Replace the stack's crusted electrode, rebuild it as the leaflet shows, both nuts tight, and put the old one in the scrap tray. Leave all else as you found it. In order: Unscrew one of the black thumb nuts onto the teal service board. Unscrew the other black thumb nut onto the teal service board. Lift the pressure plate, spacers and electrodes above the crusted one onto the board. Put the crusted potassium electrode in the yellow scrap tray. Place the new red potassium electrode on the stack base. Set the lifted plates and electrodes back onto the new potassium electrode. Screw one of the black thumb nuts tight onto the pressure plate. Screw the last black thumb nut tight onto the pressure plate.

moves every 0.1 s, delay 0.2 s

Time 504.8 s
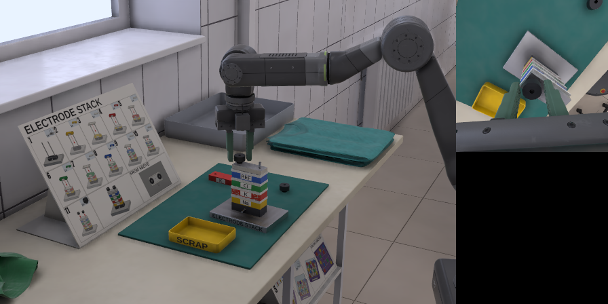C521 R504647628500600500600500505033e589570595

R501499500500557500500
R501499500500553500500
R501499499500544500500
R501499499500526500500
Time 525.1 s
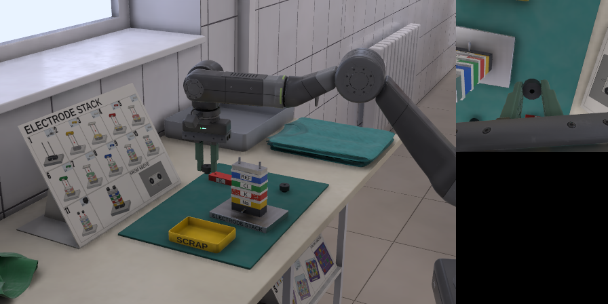C521 R485659641500600500404500529024e567590604

R501512500
hold
R501499499
hold
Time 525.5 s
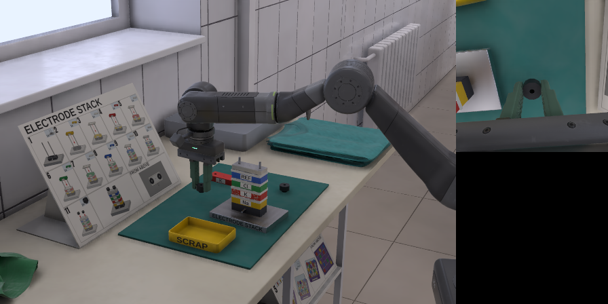C521 R481673644500600500416500554024e563595605

hold
hold
R501507500
R501514500
R501514499
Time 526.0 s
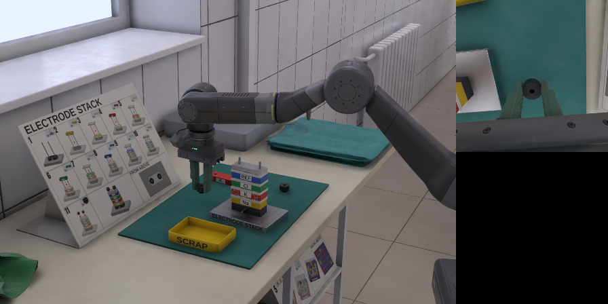C521 R481674643500600500416500554024e563595605

R501510499
R501508499
R501506500
hold
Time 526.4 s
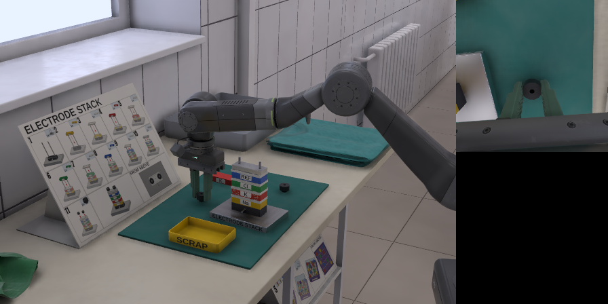C521 R481680643500600500416500554024e562597606

R501500500
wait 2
R501499499501500500510
hold
R500499499500500500500
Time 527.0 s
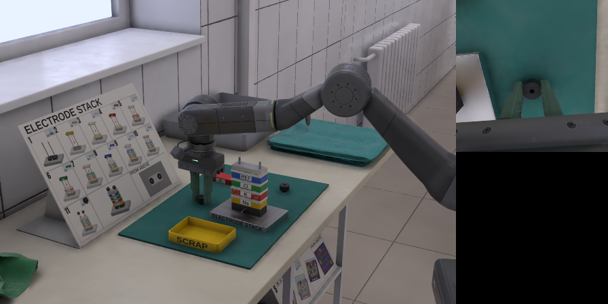C521 R481681644500600500416500554024e562597606

hold
R501493500
R501480500
R501466499
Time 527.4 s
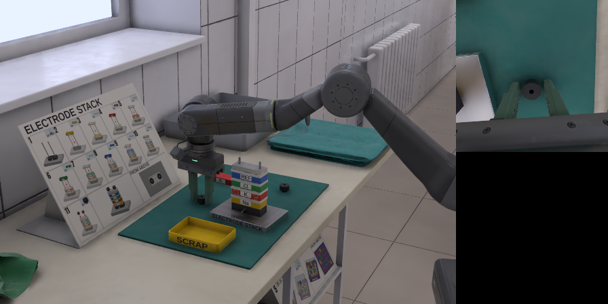C521 R481681643500600500416500554034e562597605

R501455499
R504447497
R510446494
R518450489
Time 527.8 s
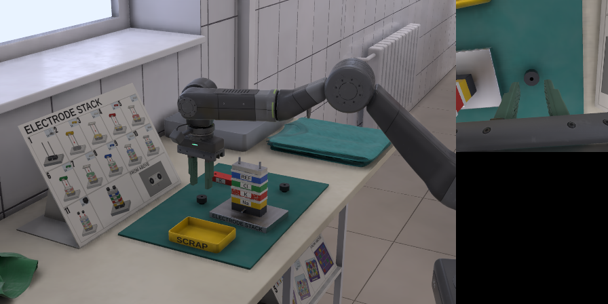C521 R481668643500600500416500554034e564594605

R527457482
R535464477
R541472474
R543480473
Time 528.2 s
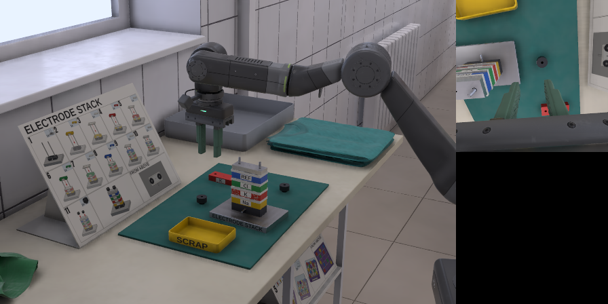C521 R486648640500600500416500554034e573583601

R542486472
R532497479
R517511489
R505515497
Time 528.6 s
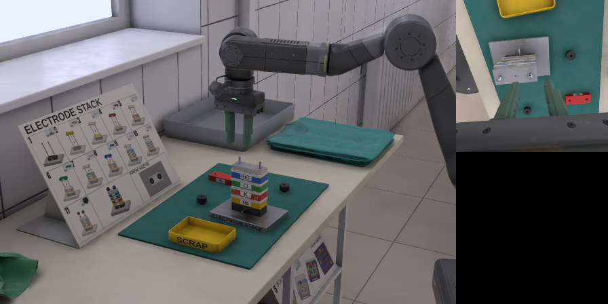C521 R506637627500600500416499554034e592568594

hold
R501500500
hold
hold
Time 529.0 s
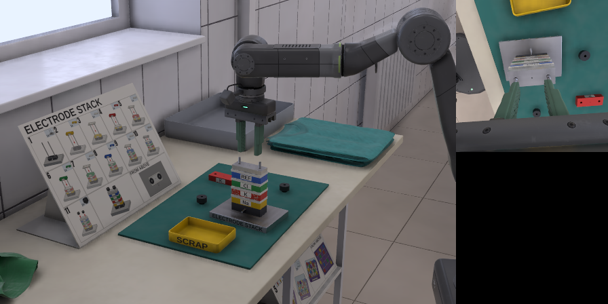C521 R510641624500600500416500554034e596566593

R501500500500500500540
R501500500500500500540
R501499500500500500540
R501499499500500500540
R501499499500500500528
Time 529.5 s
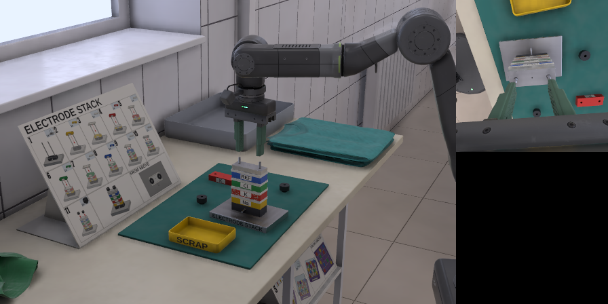C521 R510641624500600500416500554056e596566593

hold
hold
hold
R501505500
R501514500
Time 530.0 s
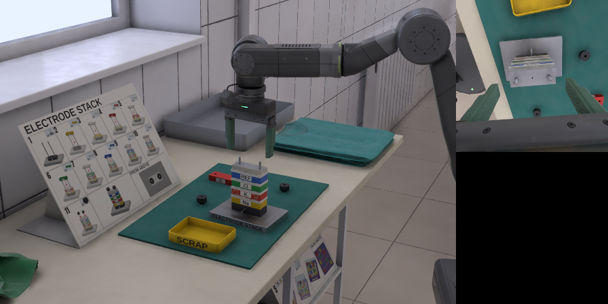C521 R510641624500600500416500554095e596566592

R501522500
R501526500
R502527500
R502527500
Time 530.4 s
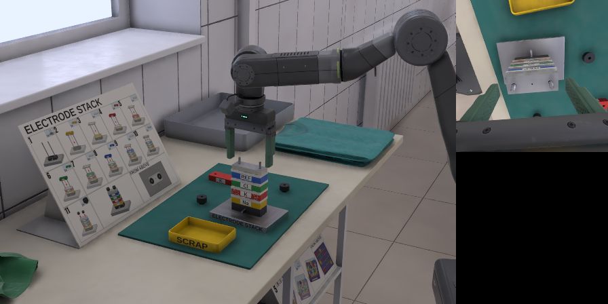C521 R510648624500600500416500554095e595566593

R501523500
R501517500
R501512500
R501510500
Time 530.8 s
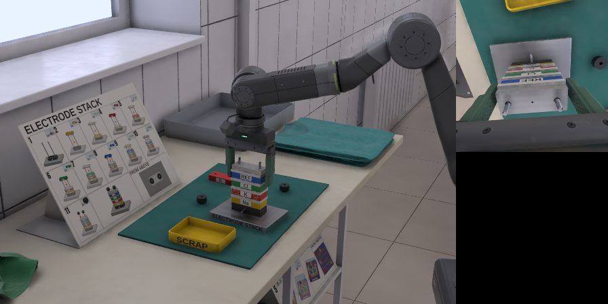C521 R510660625500600500416500554095e592568593

R501507500
R501503500
hold
hold
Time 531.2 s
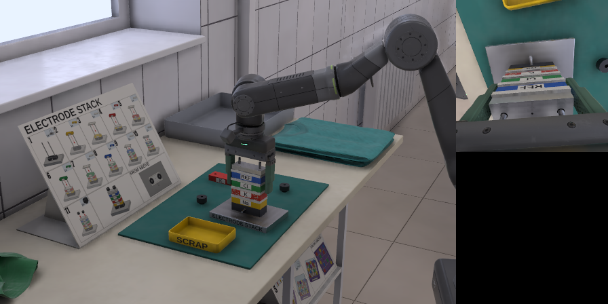C521 R511664625500600500416500554095e590569594

R501500499500500500495
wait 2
R501499500
hold
R501499500500500501495
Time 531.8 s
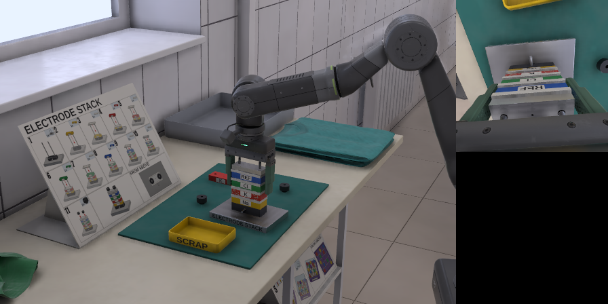C521 R511664625500600500416500554095e590569594

hold
R501499500500500500495
hold
R501500499500500500495
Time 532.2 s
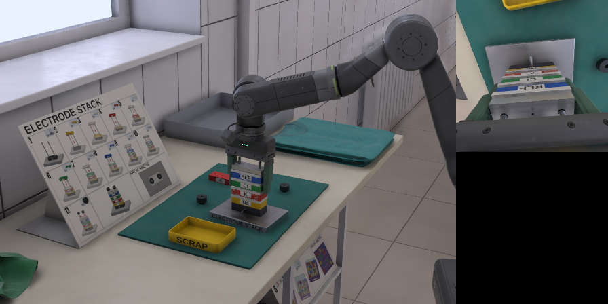C521 R511664625500600500416500554085e590569594

hold
hold
R501498500
R501489500
R501479500
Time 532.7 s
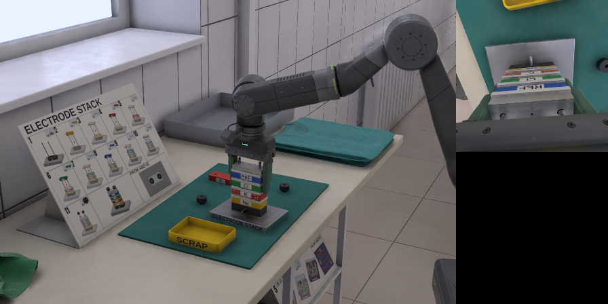C521 R511664625500600500416500554080e590569594

R501472499
R500470499
R501470500
R501471500
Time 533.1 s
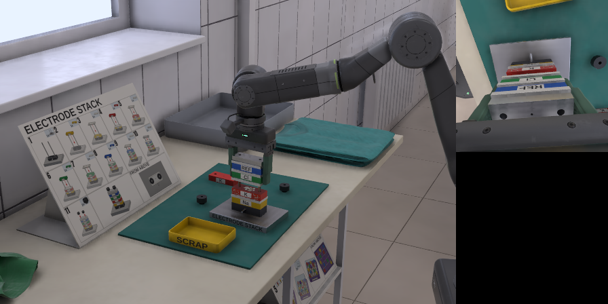C521 R511658625500600500416500554080e593567593

R501470500
R503472503
R511485516
R520501530
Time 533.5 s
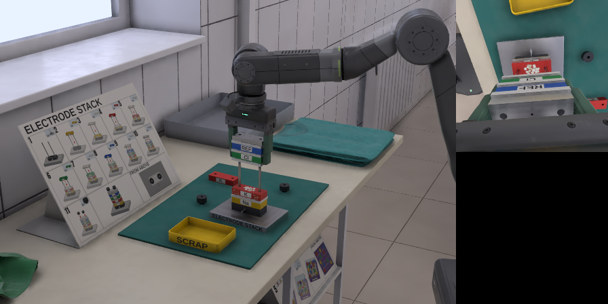C521 R511646625500600500416500554080e596566593

R523517535
R522528532
R518537526
R514542520
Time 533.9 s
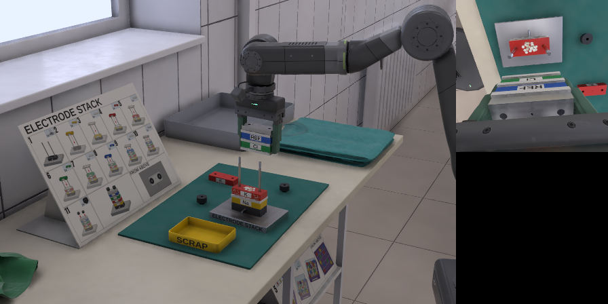C521 R517644636500600500416500554080e599564596

R509545513
R506545507
R503535502
R502523500
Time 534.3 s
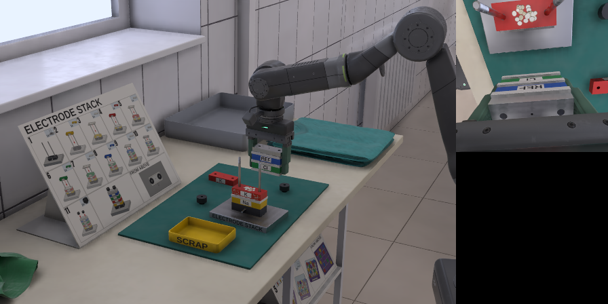C521 R523663645500600500416500554080e596567602

R501510499
R501502499
hold
hold
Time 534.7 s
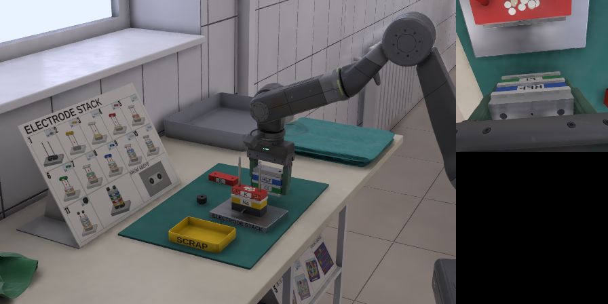C521 R524674646500600500416500554080e592569603

R501506500
R501514500
R501514500
R500509499
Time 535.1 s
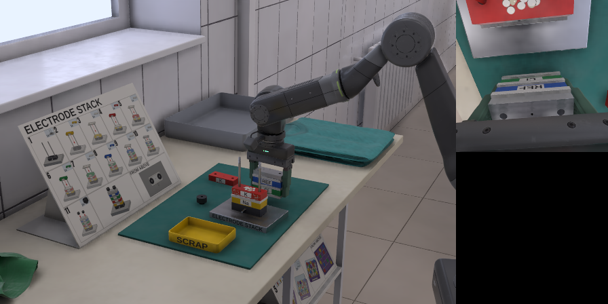C521 R524677646500600500416500554080e592570604

R501506499
R501505499
R501502500
hold
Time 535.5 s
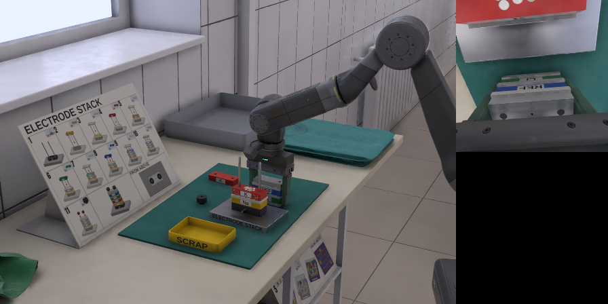C521 R524682646500600500416500554080e589571604

hold
R501500499500500500514
hold
hold
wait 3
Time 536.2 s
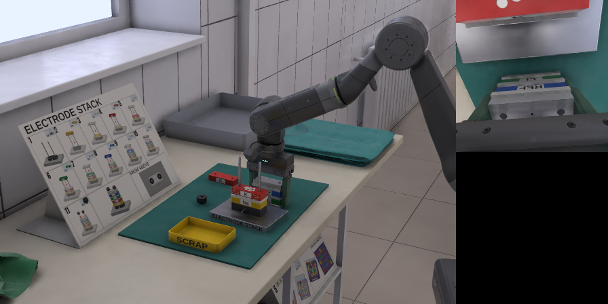C521 R524682646500600500416500554080e589572605

R500492500
R500480500
R501465499
R501453499
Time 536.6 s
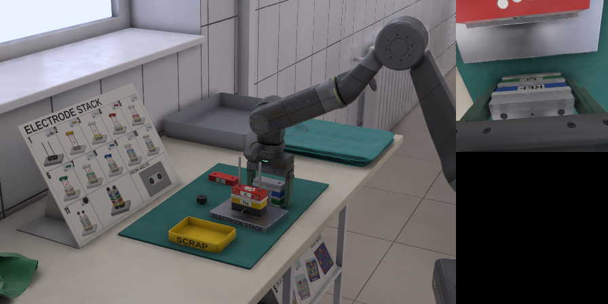C521 R524681646500600500416500554094e589571605

R497448493
R490450482
R484454473
R481456469
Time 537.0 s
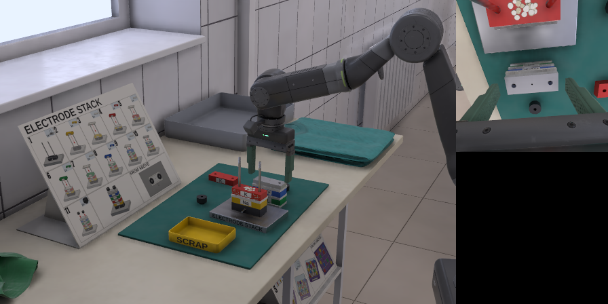C521 R523663645500600500416500554094e596567601

R481460468
R481463467
R485478474
R492501486
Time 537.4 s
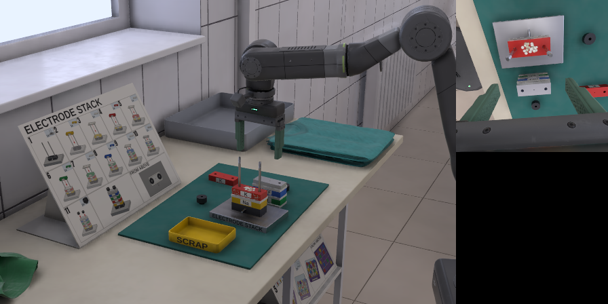C521 R516645634500600500416500554094e598565595

R497512495
R500508499
hold
hold
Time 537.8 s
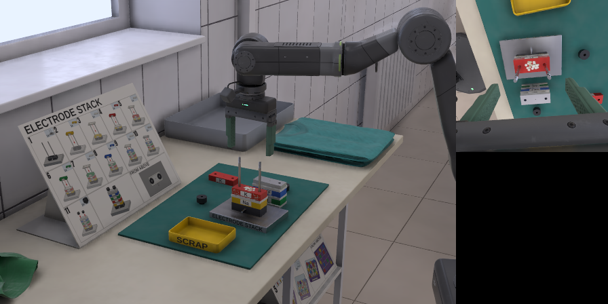C521 R511640625500600500416500554094e596565593

hold
R501510499
R501521499
R501528500
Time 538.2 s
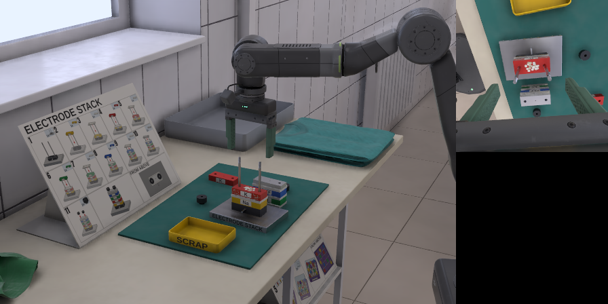C521 R511641625500600500416500554094e596565593

R501529500
R501529500
R501528500
R501523500
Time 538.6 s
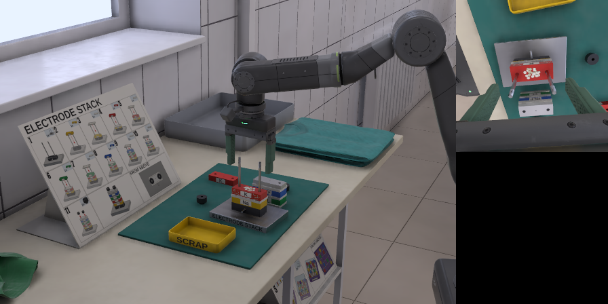C521 R511653625500600500416500554094e593567593

R501516499
R501512499
R501510500
R501506500
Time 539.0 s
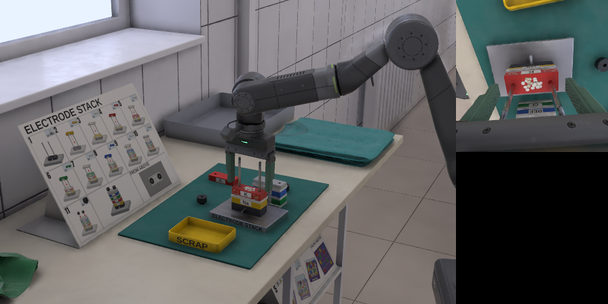C521 R511663625500600500416500554094e590569594

hold
hold
hold
R500499500500499500495
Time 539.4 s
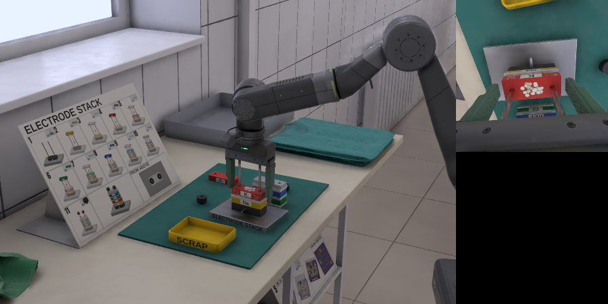C521 R511666625500600500416500554094e589569594

hold
hold
hold
R501499500500500500495
hold
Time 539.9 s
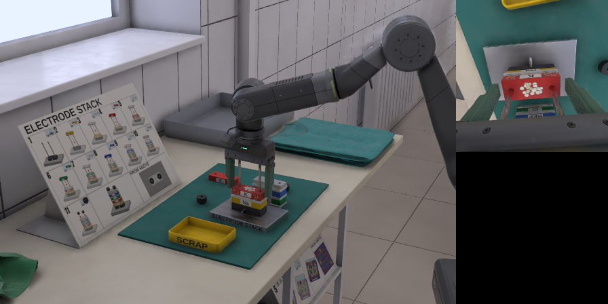C521 R510666625500600500415500553089e589569594

R501499499500500500495
hold
R501500500500500500495
hold
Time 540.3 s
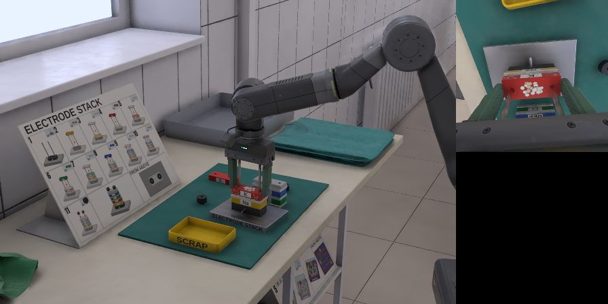C521 R510666625500600500415500553080e589569594

R501498500
R501488500
R501476499
R501469499
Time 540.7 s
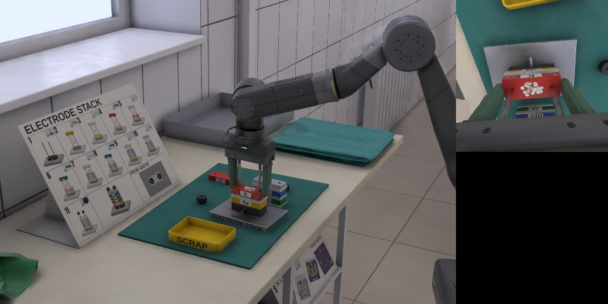C521 R510666625500600500415500553079e589569594

R501467500
R501466500
R501466500
R500466499
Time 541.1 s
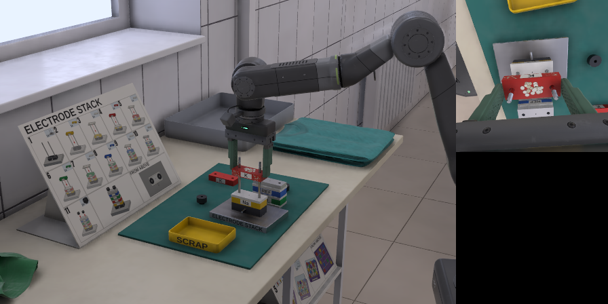C521 R511652625500600500415500553079e593567593

R497468496
R486486484500499500500
R475507472500498500500
R470523467500498500500
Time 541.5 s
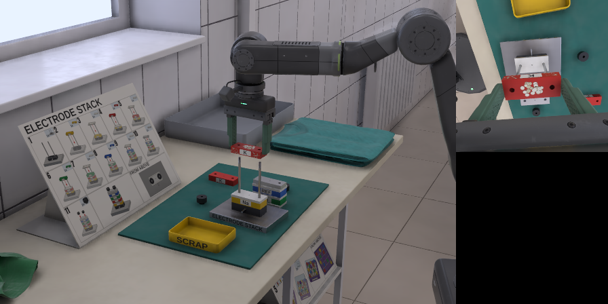C521 R509638623500600500415500553079e596566592

R471529468500497501500
R473532469500497501500
R473533469500498501500
R473533470500498501500
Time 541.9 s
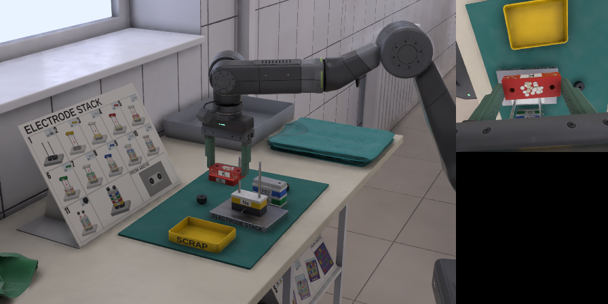C521 R498647611500600500413500550079e586571588

R476532472499498500500
R484527481499498500500
R492521490
R498511497
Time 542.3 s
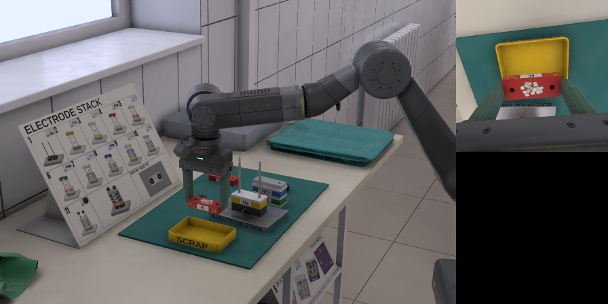C521 R485663596501600500412501547079e574580583

hold
hold
hold
hold
R500509499
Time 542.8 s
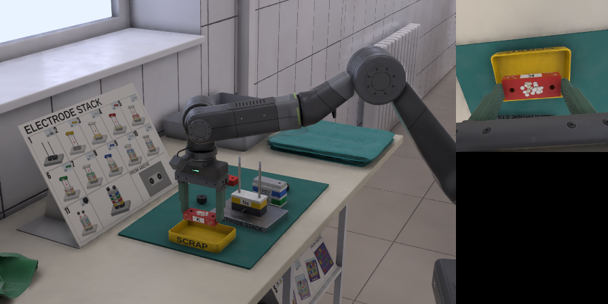C521 R483668595500600500411500546079e571583581

R500519499
R500522499
R501519500
R501514500
R501509500
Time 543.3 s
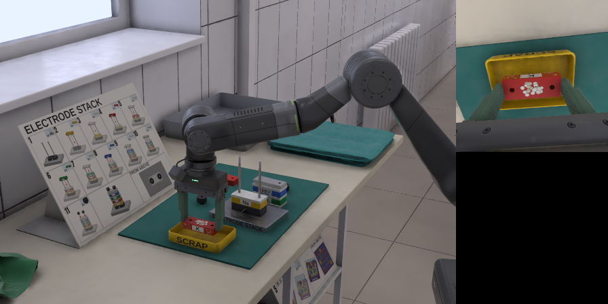C521 R483675595500600500411500546079e569585581

hold
hold
hold
R501499501500499500510
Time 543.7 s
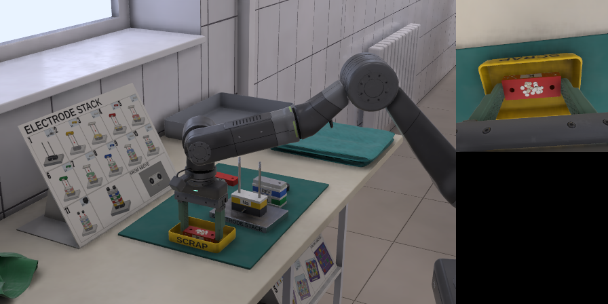C521 R483679595500600500411500546079e568586581

R501500501500499500508
R501500500
hold
R501499500
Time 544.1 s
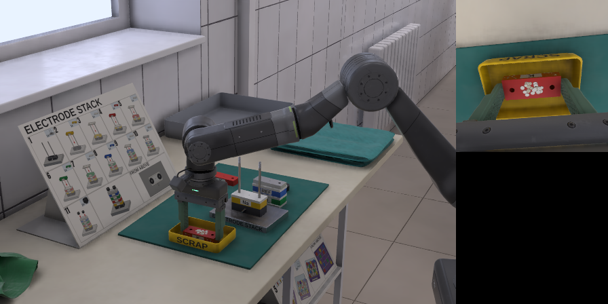C521 R483679595500600500411500545087e568586581

hold
R501492500
R501479500
R501464500
R501451500
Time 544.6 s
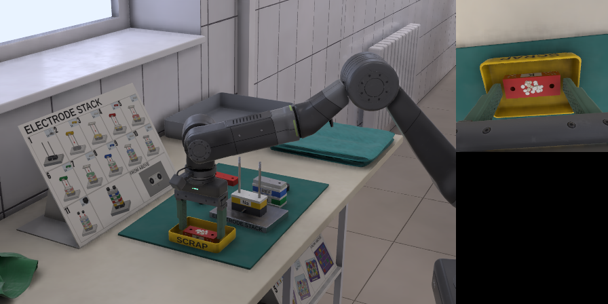C521 R483678595500600500411500545087e568586581

R502445504
R502444509500501500500
R504451522
R506463537500501500500
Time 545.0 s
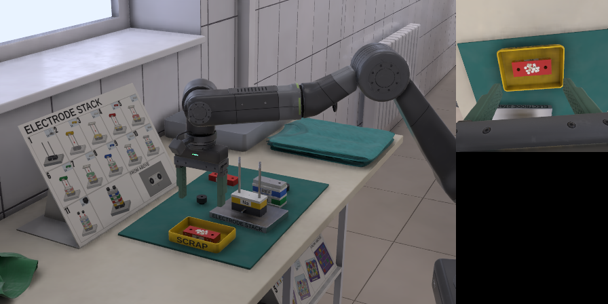C521 R483659595500600500411500545087e573581581

R508477549500501500500
R509489555500502500500
R509496557500502500500
R509498558500502500500
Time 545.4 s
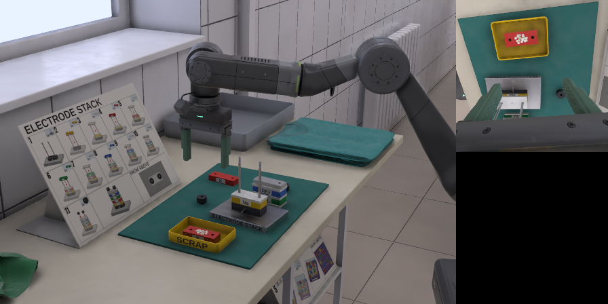C521 R486642613500600500412500547087e575579588

R509498557501502500500
R509498557501502500500
R509498557
R509498557500502500500
